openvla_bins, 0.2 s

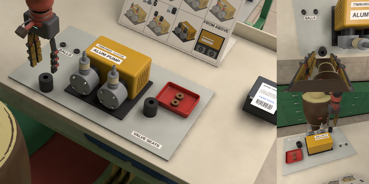R -286 -90 1392, -8 70 71, 86 41 -31, 56. Camera 1880, 9 -69 -72

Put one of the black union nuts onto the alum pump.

126 140 140 128 128 128 107
